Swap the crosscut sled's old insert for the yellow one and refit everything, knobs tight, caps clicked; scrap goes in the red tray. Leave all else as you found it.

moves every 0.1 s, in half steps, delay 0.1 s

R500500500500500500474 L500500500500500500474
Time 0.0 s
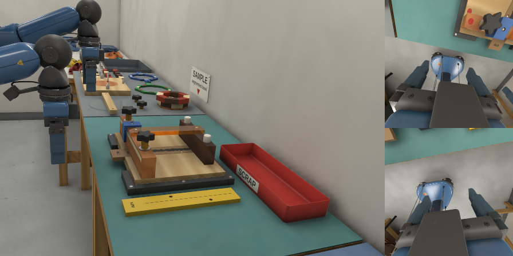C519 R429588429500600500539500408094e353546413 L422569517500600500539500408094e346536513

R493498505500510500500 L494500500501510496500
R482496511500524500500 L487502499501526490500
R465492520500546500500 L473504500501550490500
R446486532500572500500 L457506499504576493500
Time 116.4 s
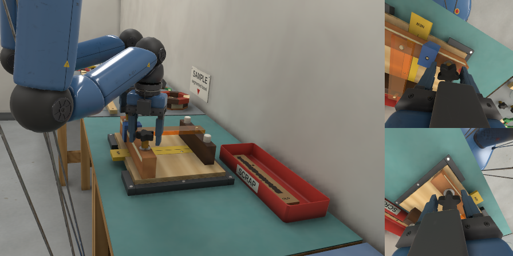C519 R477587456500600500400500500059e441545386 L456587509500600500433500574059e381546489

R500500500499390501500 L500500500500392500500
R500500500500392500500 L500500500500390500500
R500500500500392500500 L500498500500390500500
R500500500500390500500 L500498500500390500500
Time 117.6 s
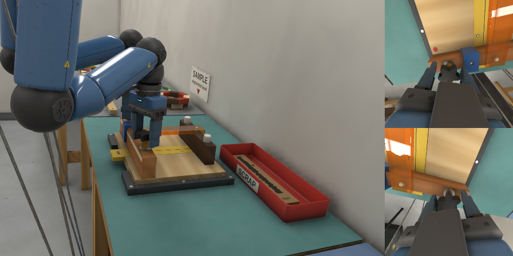C519 R477587456500600500580500440059e441545386 L456587509500600500510500400059e381546489

R499498499499392499500 L500500500500392500500
R500498500499392499500 L500498500500390500500
R501500501500390500500 L500498500500390500500
R500500500500390500500 L500500500500390500500
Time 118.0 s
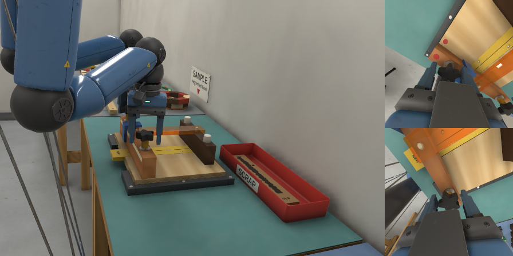C519 R477587456500600500598500519059e441545386 L456587509500600500580500440059e381546489

R500500500500392500500 L500500500500392500500
R500498500500392500500 L500500500500392500500
R500498500500416500500 L500500500500416500500
R500500500500460500500 L500500500500460500500
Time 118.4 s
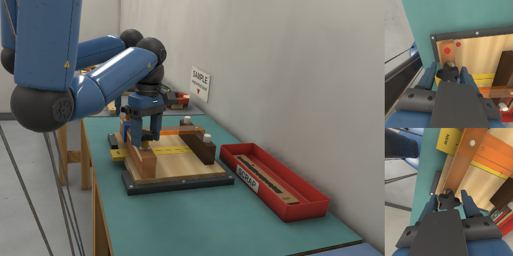C519 R477587456500600500552500586059e441545386 L456587509500600500598500519059e381546489

R500500500500490500500
hold
hold
R500500500500500500475 L499498499500500500475
hold
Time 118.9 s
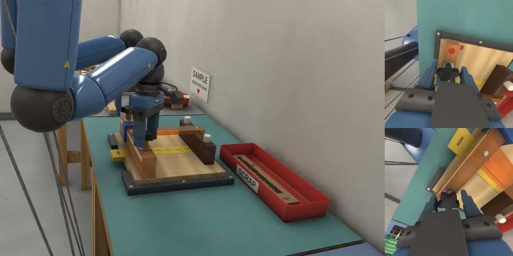C519 R477587456500600500535500594059e441545386 L456587509500600500593500536059e381546490

L500500500
hold
hold
hold
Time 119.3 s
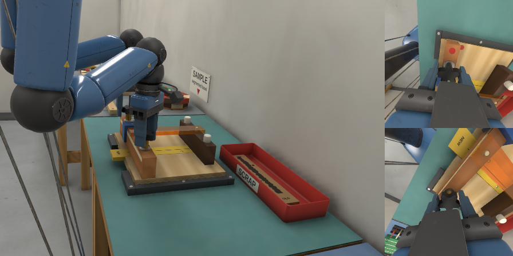C519 R477587455500600500535500594048e441545386 L456587509499600500593500536048e381546489

hold
hold
R500500500500526500500 L500500500500524500500
R500500500500570500500 L500500500500570500500
R500500503500598500500 L500500500500600500500
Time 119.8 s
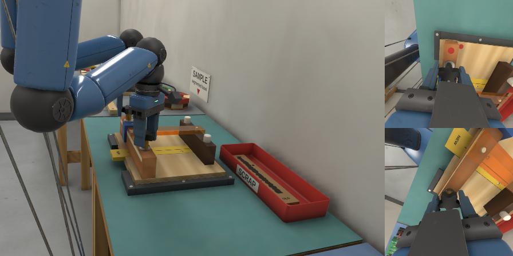C519 R477587455500600500549500587048e441545386 L456587509499600500597501522047e381546489

R500500503500608500500 L501500499499608499500
R500500503500610500500 L501500499499610499500
R500500503500610500500 L500500497500610500500
R501500501500610500500 L500500497499610499500
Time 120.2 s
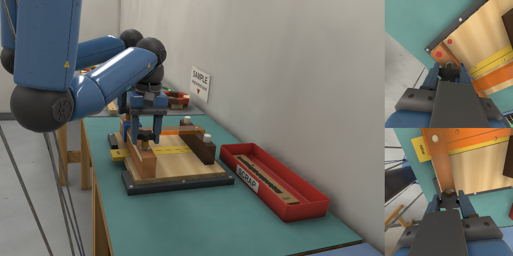C519 R477587455500600500597500524048e441545386 L456587510500600501583501444046e381546489

R501500501500610500500 L500500497499610499500
R501500501500610500500 L499500499500610500500
R501500501500610500500 L499500499499610501500
R501500501500610500500 L497500500499610501500
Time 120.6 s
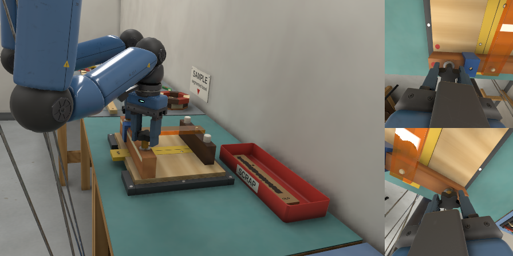C519 R477587455500600500583500444048e441545386 L457587509500600501513501401046e381546490

R501500501500610500500 L497500500499610501500
R501500501500610500500 L497500500499608501500
R501500501500610500500 L496500502499608501500
R503500500500610500500 L496500502499610501500
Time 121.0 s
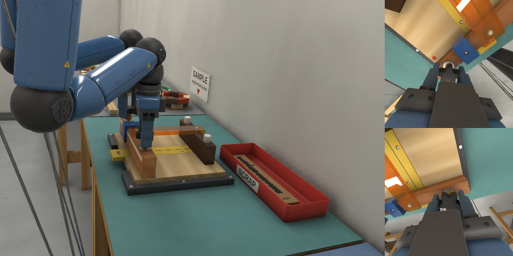C519 R477587456500600500514500401048e441545386 L457587509501600501436501424046e381546489

R503500500500610500500 L497500503499610501500
R503500500500610500500 L497500503500608503500
R503500500500610500500 L499500504500608503500
R503500500500610500500 L499500504500610503500
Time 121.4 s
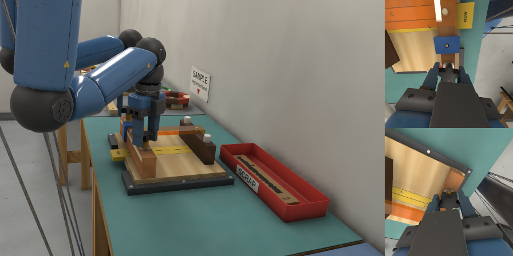C519 R477587456500600500436500423048e441545386 L456587509501600500400501497046e380546489

R503500500500610500500 L499500504501610501500
R501500499500610500500 L500500506501608501500
R501500499500610500500 L500500506501608501500
R500500500500586500500 L502500504501584501500
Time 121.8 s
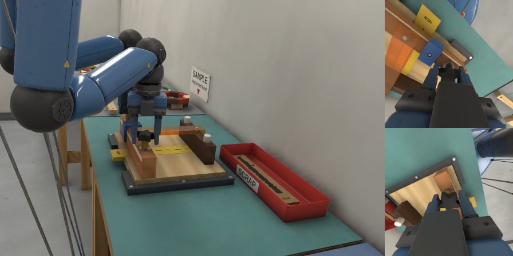C519 R477587456500600500401500486048e441545386 L456587509501600500424501565046e380546489

R500500500500542500500 L502500504501540501500
hold
hold
L500500500500500500500
hold
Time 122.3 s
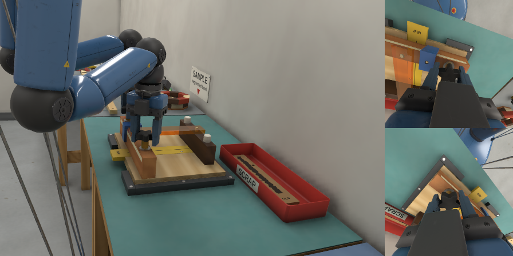C519 R477587456500600500403500525048e441545386 L456587509500600500454501589046e380546489

hold
hold
R500500500500500500512 L501500501500500500513
hold
hold
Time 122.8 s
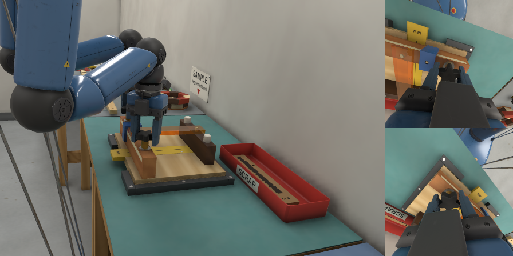C519 R477587456500600500403500525048e441545386 L456587509500600500454501589046e380546489

hold
hold
hold
R500498500500496500500 L499500499500496500500
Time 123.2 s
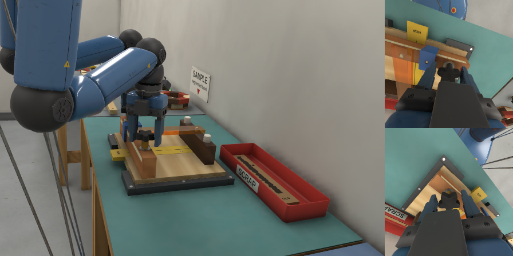C519 R477587456500600500403500525060e441545386 L456587509500600500454501589059e380546489

R500498500500462500500 L500500500501462501500
R500500500500420500500 L501498501501418501500
R500500500500396500500 L501498501500396500500
R500500500500390500500 L501500501500392500500
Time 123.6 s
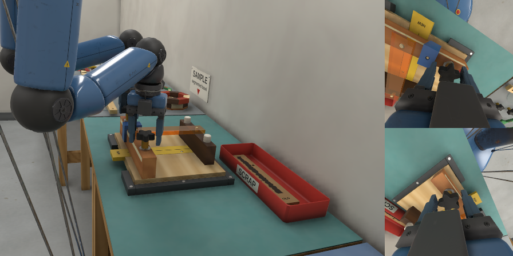C519 R477587456500600500400500495060e441545386 L456587509500600500429500570059e381546489

R500500500500392500500 L500500500500390500500
R500500500500392500500 L500500500500390500500
R500500500500390500500 L500500500500390500500
R500500500500390500500 L500500500500392500500
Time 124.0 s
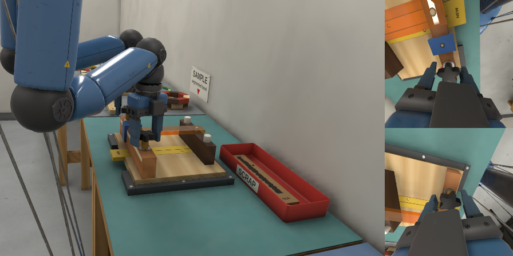C519 R477587456500600500437500422060e441545386 L456587509500600500400500494059e381546489

R500498500500390500500 L500498500500392500500
R500498500500392500500 L500498500500390500500
R500500500499392499500 L500500500500390500500
R500500500499390499500 L500500500500392500500
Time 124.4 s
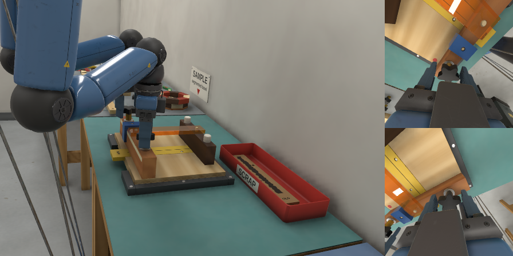C519 R477587456500600500505500400060e441545386 L456587509500600500429500429059e381546489

R500500500500390500500 L500500500500392500500
R500500500500390500500 L500500500500390500500
R499500499500392500500 L500500500500390500500
R499500499499392501500 L500500500500390500500
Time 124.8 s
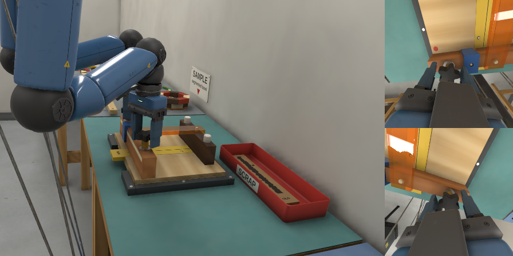C519 R477587456500600500578500437060e441545386 L456587509500600500505500400059e381546489

R500498500499390501500 L500500500500392500500
R501498501500390500500 L500498500500392500500
R500500500500392500500 L500498500500390500500
R499500499500392500500 L500500500500390500500
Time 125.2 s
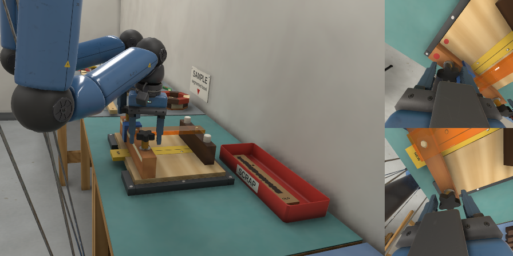C519 R477587456500600500599500516060e441545386 L456587509500600501577500437059e381546489

R500500500500390500500 L499500499500390500500
R500500500500392500500 L499500499500394500500
R500500500500428500500 L500500500500428500500
R500500500500472500500
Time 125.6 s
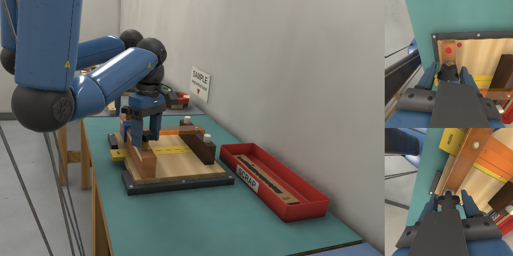C519 R477587456500600500546500589060e441545386 L456587509499600500597500525059e381546490

hold
L500500500500500500500
hold
R500498500500502500474 L500498500500500500474
hold
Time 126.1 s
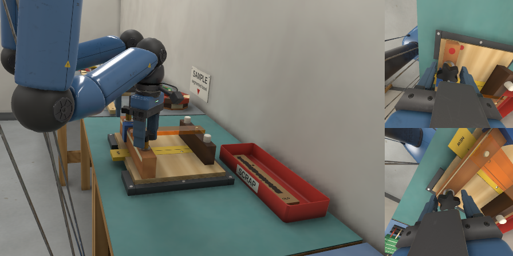C519 R477587456500600500535500594060e441545386 L456587509499600500593500537059e381546490

hold
hold
hold
R500500500
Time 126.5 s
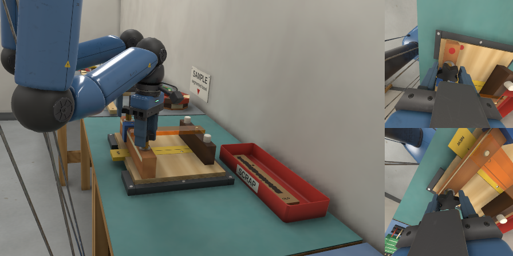C519 R477587456500600499536501593047e441545386 L456587509499600500593501536048e381546490

R500500500501502499500 L501500501501502499500
R500500500501536499500 L501500501500538497500
R500500500501582499500 L501500501499582499500
R500500500501604499500 L501500501500604497500
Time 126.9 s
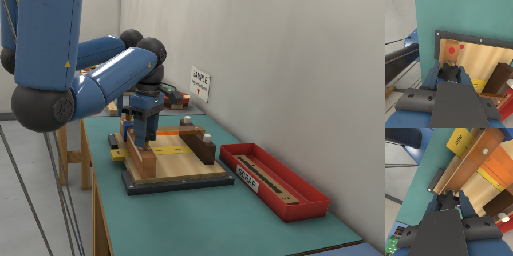C519 R477587456500600499546501589047e441545386 L456587509499600500597501525047e381546490

R500500500501608499500 L501500501500610497500
R499500501501610499500 L501500501499610499500
R500500503501610499500 L501500501499610499500
R500500503501608499500 L501500501499610499500
